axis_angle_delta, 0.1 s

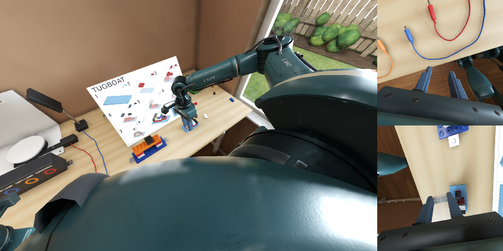R 378 -262 853, -22 0 -98, 98 1 -22, 31. L 295 299 869, 0 -2 -100, -52 -85 2, 38. Base. Head -37 54. Camera 88 -45 1348, 47 -36 -80, -61 -79 0

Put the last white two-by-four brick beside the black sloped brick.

right position: 2.6 -3.4 -1.4; rotation: -0.15 0.52 -0.84 2.0; gripper: 0.0
left position: 0.0 0.0 0.0
base: 0.0 0.0 0.0
